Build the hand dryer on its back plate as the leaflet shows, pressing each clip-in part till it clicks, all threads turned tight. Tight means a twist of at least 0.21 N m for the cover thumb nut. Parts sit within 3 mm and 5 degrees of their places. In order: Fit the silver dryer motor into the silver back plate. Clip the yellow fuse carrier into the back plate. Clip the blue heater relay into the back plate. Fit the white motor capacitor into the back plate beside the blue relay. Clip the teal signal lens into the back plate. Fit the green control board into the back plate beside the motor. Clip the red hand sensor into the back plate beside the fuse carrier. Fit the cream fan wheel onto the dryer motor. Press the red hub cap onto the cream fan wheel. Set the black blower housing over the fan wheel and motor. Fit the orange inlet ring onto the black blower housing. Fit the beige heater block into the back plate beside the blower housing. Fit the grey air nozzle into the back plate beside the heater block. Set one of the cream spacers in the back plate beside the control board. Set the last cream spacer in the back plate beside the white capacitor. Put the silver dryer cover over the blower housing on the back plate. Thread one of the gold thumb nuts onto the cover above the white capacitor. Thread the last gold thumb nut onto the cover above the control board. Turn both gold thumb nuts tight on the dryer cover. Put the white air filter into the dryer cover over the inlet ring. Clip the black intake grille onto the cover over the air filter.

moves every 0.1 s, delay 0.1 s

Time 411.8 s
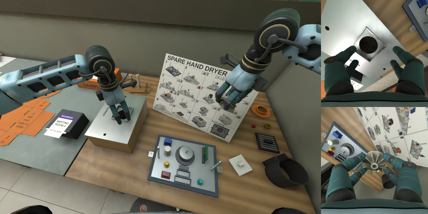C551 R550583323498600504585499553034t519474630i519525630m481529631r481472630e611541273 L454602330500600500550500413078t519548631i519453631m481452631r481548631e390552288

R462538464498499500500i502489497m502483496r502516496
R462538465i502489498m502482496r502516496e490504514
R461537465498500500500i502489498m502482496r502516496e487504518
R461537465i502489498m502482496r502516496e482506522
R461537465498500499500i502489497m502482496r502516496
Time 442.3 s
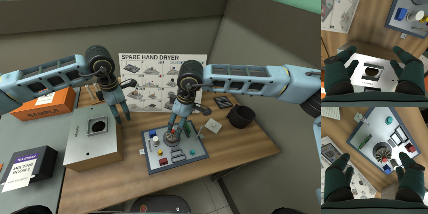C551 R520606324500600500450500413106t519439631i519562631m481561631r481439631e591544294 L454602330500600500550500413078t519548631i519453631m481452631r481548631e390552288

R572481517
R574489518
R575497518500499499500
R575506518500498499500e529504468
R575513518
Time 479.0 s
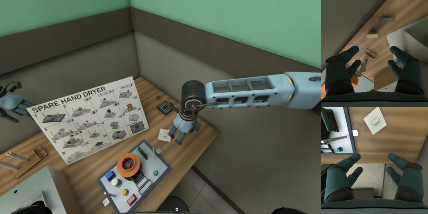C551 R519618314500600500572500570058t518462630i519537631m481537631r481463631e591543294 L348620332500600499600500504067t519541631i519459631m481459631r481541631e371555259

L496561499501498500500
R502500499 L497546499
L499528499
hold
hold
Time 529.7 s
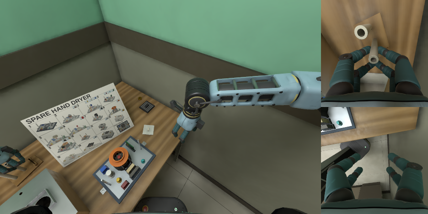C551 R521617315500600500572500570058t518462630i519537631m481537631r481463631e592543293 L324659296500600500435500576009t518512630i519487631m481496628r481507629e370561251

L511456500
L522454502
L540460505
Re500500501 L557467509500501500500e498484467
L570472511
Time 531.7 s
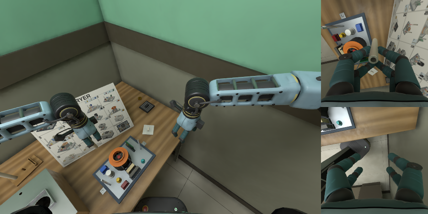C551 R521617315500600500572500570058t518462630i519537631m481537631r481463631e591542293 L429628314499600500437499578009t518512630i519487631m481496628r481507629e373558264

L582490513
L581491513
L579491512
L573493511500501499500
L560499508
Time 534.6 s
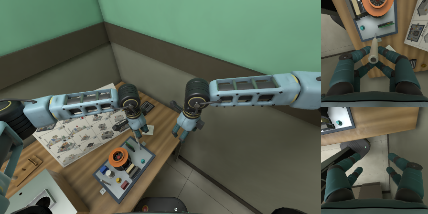C551 R520617315500600500572500570058t518462630i519537631m481537631r481463631e591543293 L471629322502600498438503579009t518512630i519487631m481496628r481507629e399566293

hold
hold
L500509499t500489496i500521490
L500518499
L500527498
L500530498
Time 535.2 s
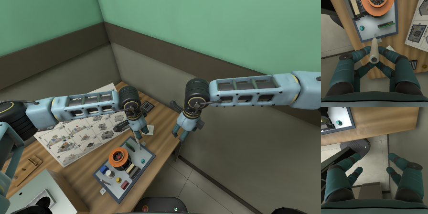C551 R520617315500600500572500570058t518462630i519537631m481537631r481463631e591543293 L471634322502600498438503579009t518513631i519487631m481496628r481507629e400567293

L500531499
L500532499
L499532499
L500532498
L500532499
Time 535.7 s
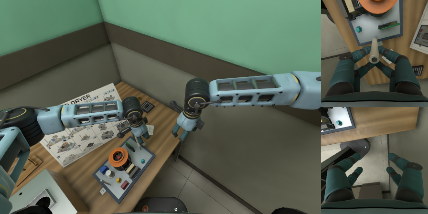C551 R520617315500600500572500570058t518462630i519537631m481537631r481463631e591543293 L471646322502600498438503579009t518513631i519487631m481496628r481507629e402573292

L500531499
L500528499
L499523499
L499515499
hold
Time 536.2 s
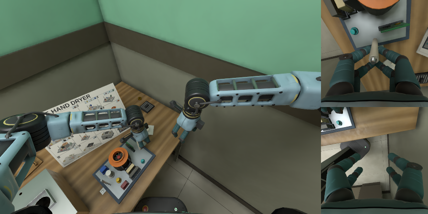C551 R520617315500600500572500570058t518462630i519537631m481537631r481463631e591543293 L471657322502600498438503579009t518513631i519487631m481496628r481507629e404578292

L500503499
hold
L500500499
hold
Lt500494498i500510496m500506497r500494497
Lt500499500i500499500m500501500r500501500
Lt500502500i500498500m500498500r500502500
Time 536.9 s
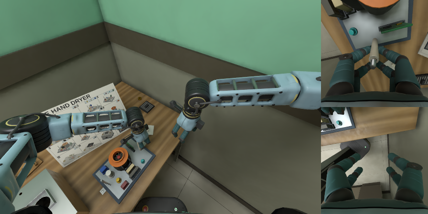C551 R520617315500600500572500570058t518462630i519537631m481537631r481463631e591543293 L471658322502600498438503579011t518513631i519486631m481496629r481508629e404578291

Lt500504500i500496500m500496500r500504500
Lt500511500i500491500m500485501r500510501
Lt500515500i500486500m500481502r500515502
Lt500510500i500490500m500482502r500514502
Lr500510501
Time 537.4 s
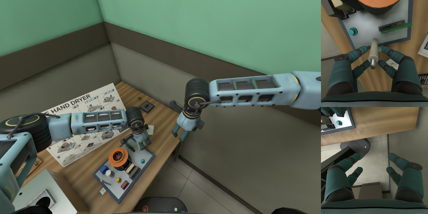C551 R520617315500600500572500570058t518462630i519537631m481537631r481463631e591543293 L471658322502600498438503579037t518527631i519474631m481479630r481522631e404578291

hold
Lm500497500r500503500
L500499499
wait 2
L500498499
L499490499501500501500
L497476498502500502500
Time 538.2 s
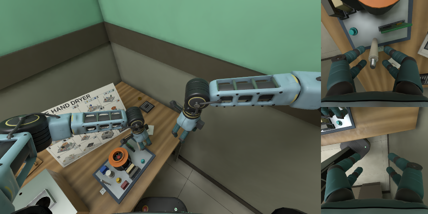C551 R520617315500600500572500570058t518462630i519537631m481537631r481463631e591543293 L471658322502600498438503579039t518528631i519472631m481473631r481527631e404578291

L491460497503500502500e486479501
L482446494
L467447491
L452458487
L438475484
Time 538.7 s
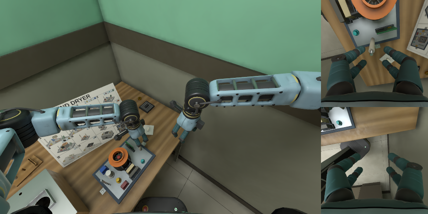C551 R520617314500600500572500570058t518462630i519537631m481537631r481463631e591542293 L464641320501600501438499579039t518527631i519472631m481473631r481527631e393568288

L428489482499499500500
L421498480
L418502479
L417503479499499501500
L418503479
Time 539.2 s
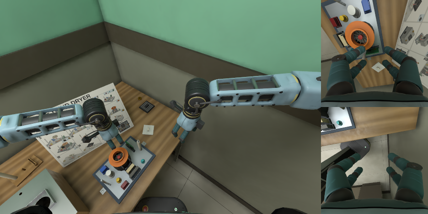C551 R521617315500600500572500570058t518462630i519537631m481537631r481463631e592543293 L435637314501600501438500578039t518527631i519472631m481473631r481527631e375561266

L418503479
L418503479
L418503479500499501500
L418502479
L418502479
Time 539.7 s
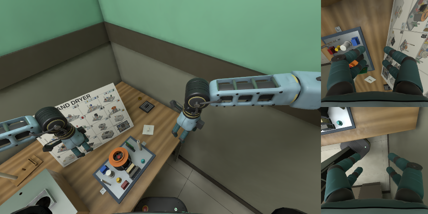C551 R521617315500600500572500570058t518462630i519537631m481537631r481463631e592543293 L402639306501600501437500578039t518527631i519472631m481473631r481527631e368553242

L418502480e499488464
L418502480500499501500e500492471
L418502480e501496477
L419503479
L419504479
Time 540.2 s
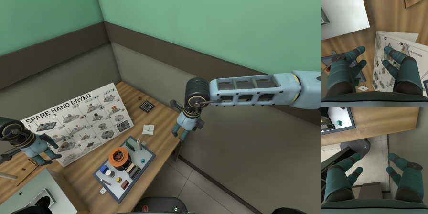C550 R521617315500600500572500570058t518462630i519537631m481537631r481463631e592542293 L369640299501600500436500577039t518528631i519472631m481473631r481527631e368549230

L419505479
L418506479500499501500
L420507481
L423507482
L433507484
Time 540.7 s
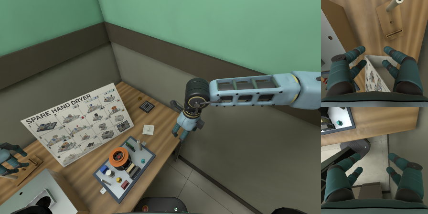C550 R521617315500600500572500570058t518462630i519537631m481537631r481463631e592543293 L337643291502600500435501576039t518528631i519472631m481473631r481527631e368550233

L446506487
L464505491500500502500
L481503495
hold
hold
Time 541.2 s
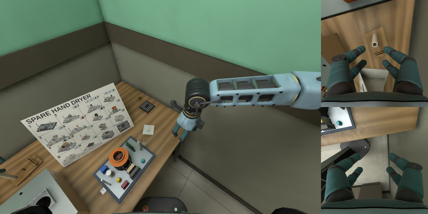C551 R521617315500600500572500570058t518462630i519537631m481537631r481463631e592543293 L319645287501600500435500576039t518528631i519472631m481473631r481527631e368553240

L501499499
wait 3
L502499499
L503498499
hold
hold
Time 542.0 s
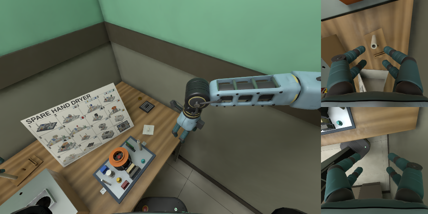C551 R521617315500600500572500570058t518462630i519537631m481537631r481463631e592543293 L319645287500600500435500576039t518528631i519472631m481473631r481527631e368553240

hold
hold
L501509499
L501519499
L501529498
L501532499
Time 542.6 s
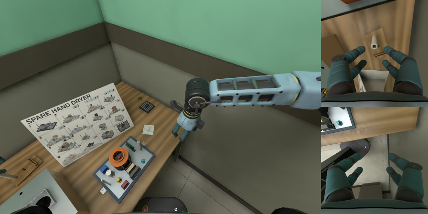C550 R521617315500600500572500570058t518462630i519537631m481537631r481463631e592543293 L319649287500600500435500576039t518528631i519472631m481473631r481527631e368555243

L501530499
L501524499
L501515498
hold
hold
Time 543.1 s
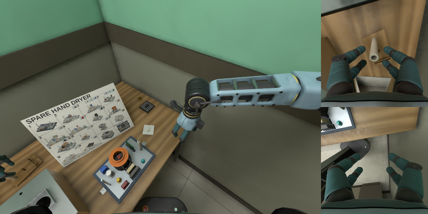C551 R521617315500600500572500570058t518462630i519537631m481537631r481463631e592543293 L319659287500600500435500576039t518528631i519472631m481473631r481527631e369560248

hold
hold
Lt500495500i500505500m500504500r500495500
hold
Lt500495500i500505500m500504500r500495500
Lt500495500i500505500m500504500r500495500
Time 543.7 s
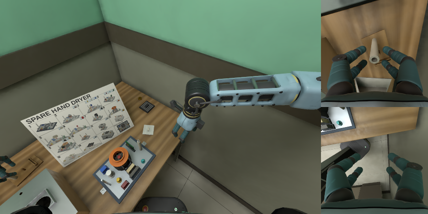C551 R521617315500600500572500570058t518462630i519537631m481537631r481463631e592543293 L319660287500600500435500576031t518523631i519476631m481476631r481524631e369560249

Lt500495500i500505500m500504500r500495500
Lt500495500i500505500m500504500r500495500
Lt500495500i500505500m500504500r500495500
Lt500495500i500505500m500504500r500495500
Lt500495500i500505500m500504500r500495500
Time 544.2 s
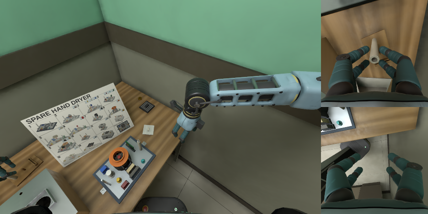C551 R521617315500600500572500570058t518462630i519537631m481537631r481463631e592543293 L319659287500600500435500576017t518516631i519483631m481481631r481517631e369560249

Lt500495500i500505500m500504500r500495500
Lt501500500i500501500m500504500r500495500
Lm500504500
Lt500498499i500503499m500500501r500499500
Lt500492498i500510497m500506498r500493497
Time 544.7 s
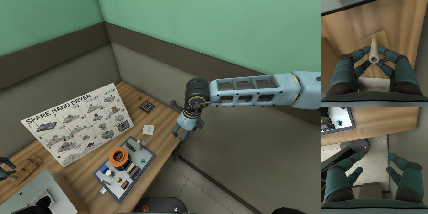C551 R521617315500600500572500570058t518462630i519537631m481537631r481463631e592543293 L319659287500600500435500576013t519514631i519485632m481487631r481510631e369560249

Lt500488495i500517493m500513494r500487493
Lt500486494i500521490m500517491r500483491
Lm500513493r500488493
Li500521490
Lm500511495
Lr500489495
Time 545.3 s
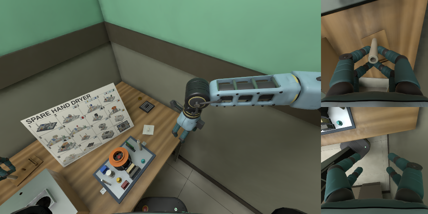C551 R521617315500600500572500570058t518462630i519537631m481537631r481463631e592543293 L319660287500600500435500576009t519511631i519486631m481492628r481504628e369560249

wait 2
L501487499
L501476499
L502465499
L504462499
L511465502500499500500
L520469506500497500500
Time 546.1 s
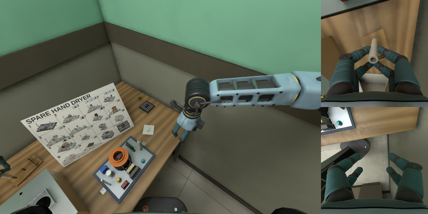C551 R521617315500600500572500570058t518462630i519537631m481537631r481463631e592543293 L319650287500600500435500576009t519511631i519486631m481492628r481504628e368554241

L535474511500496500500e500489475
L547477514500495500500e500490474
L557480516500495499500e500493476
L562482515500494499500
L565484514500494499500
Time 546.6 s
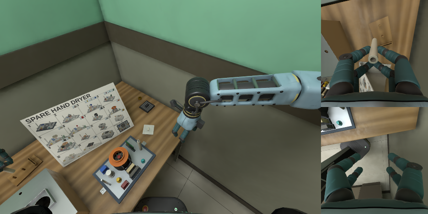C551 R521616315500600500572500570058t518462630i519537631m481537631r481463631e592542293 L334640292499600500431500572009t519511631i519486631m481492628r481504628e368549231

L565486513500495499500
L566487512500495499500
L566488512501496499500
L567490511500496499500i501521490
L568490509500496499500
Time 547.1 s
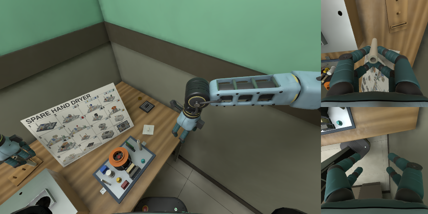C551 R521617315500600500572500570058t518462630i519537631m481537631r481463631e592543293 L360634297499600501426499567009t519511631i519486631m481492628r481504628e368547227

L568491509500496499500i501521490
L568491508500496498500i501521490
L567492508500496498500i501521490
L567492507500496499500i501522490
L567493507500497499500i501522490
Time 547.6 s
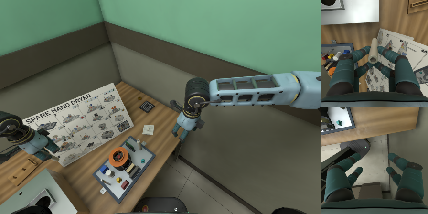C550 R521617315500600500572500570058t518462630i519537631m481537631r481463631e592542293 L386631301500600501422499563009t519511631i519486631m481492628r481504628e368548232

L567493507500497499500i501521490
L567493507500497499500i502521490
L565494506i502521490
L558494505500498500500i502521490
L548495503i502521490
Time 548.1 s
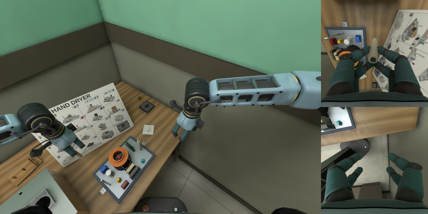C551 R521617315500600500572500570058t518462630i519537631m481537631r481463631e591542293 L412628304500600501420500560009t519511631i519486631m481492628r481504628e368553246

L531497501i502521490
L517498500500499499500i502521490
L507499499i502521490
Li502521490
Li502521490
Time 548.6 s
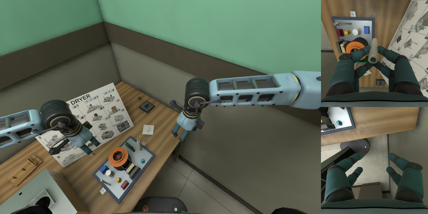C551 R520617315500600500572500570058t518462630i519537631m481537631r481463631e591542293 L422628305500600501419500558009t519511631i519486631m481492628r481504628e369556251

Li502521490
Li502521490
Li502522490 B500500501
Li502522490 B499498509
Li502522490 B498495525
Li502522490 B497490543
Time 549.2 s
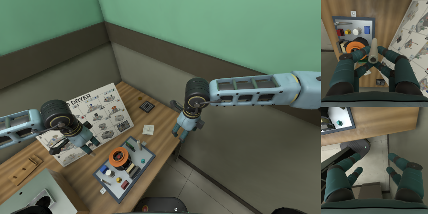C551 R521617315500600500572500570058t518462630i519537631m481537631r481463631e591542294 L422628305501600501419500558009t519511631i519486631m481492628r481504628e369556249

Li502522490 B496487557
Li502522489 B495485566
Li502522489 B494485569
Li502522489 B494486566
Li502522489 B495488557
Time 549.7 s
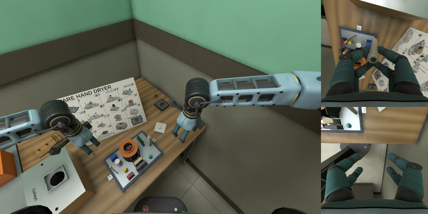C551 R520617315500600500572500570058t518462630i519537631m481537631r481463631e590542295 L422628305501600501419500558009t519511631i519486631m481492628r481504628e369556248

Lt499488495i502522490 B497491543
Li503522489 B498495525
Li503522489
Lt500488495i503522489
Li503521489
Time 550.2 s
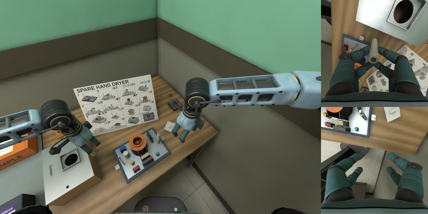C551 R520617315500600500572500570058t518462630i519537631m481537631r481463631e591542293 L422628305501600501419500558009t518511631i519486631m481492628r481504628e369556252

Li502521490
Li502521490
Li502521490
Li502521490
Li502521490
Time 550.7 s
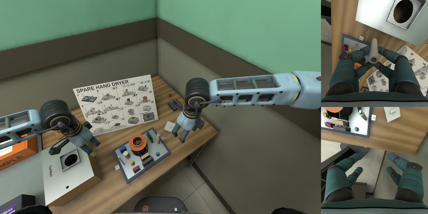C551 R521617315500600500572500570058t518462630i519537631m481537631r481463631e591542293 L422628305501600501419500558009t518512631i519487631m481492628r481504628e369556251

Li502521490
Li502521490
Li502521490
Li502521490
Li502521490
L502499499i502521490
L515498499500497500500i502521490
L531496499500494501500i502521490
L549492498499492501500i502521490
L559489496499490501500i502521490
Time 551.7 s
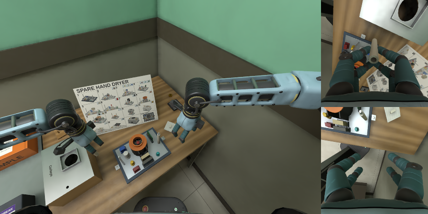C550 R521617315500600500572500570058t518462630i519537631m481537631r481463631e592542293 L429627305500600500416500554009t518512631i519487631m481492628r481504628e371558258

L561486494499490500500i502521490
L557487492500491500500i502521490
L542496493i502521490
L526507494501496500500i502521490
L512510496i502521490
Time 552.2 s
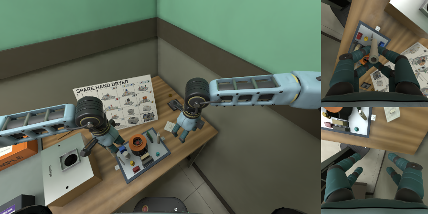C551 R520617315500600500572500570058t518462630i519537631m481537631r481463631e591542293 L449624303499600500411499545009t518512631i519487631m481492628r481504628e379564273

L505508497i502521490
Li502521490
Li502521490
Li502521490
L500499499i502521490
L499500499500500499500i502521490
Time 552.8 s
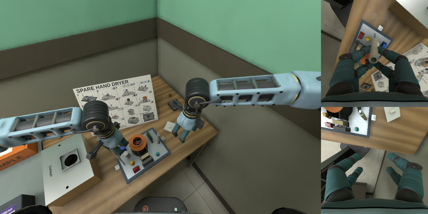C551 R520617315500600500572500570058t518462630i519537631m481537631r481463631e591542293 L450626302500600500410500544009t518512631i519487631m481492628r481504628e380565274

L498501500500500498500i502521490
L498502500i502521490
L498503501500500498500i502521490
L499504500i502521490
L500505500i502521490
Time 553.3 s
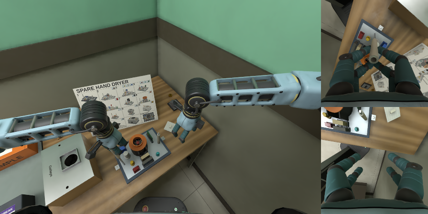C551 R520617315500600500572500570058t518462630i519537631m481537631r481463631e591542293 L449627303502600500410502544009t518512631i519487631m481492628r481504628e379565272

L501505499i502521490
Li501521489
Li501521489
Li501521490
Li501521490
Li501521490
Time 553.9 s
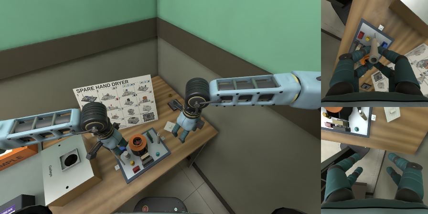C551 R520617315500600500572500570058t518462630i519537631m481537631r481463631e591542293 L449629303502600500410502544009t518512631i519487631m481492628r481504628e379566272

Li501521490
Li501521490
L500500499i501521490
hold
L499500499
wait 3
L501509498
L501519498e503503503
L501527498e504507503
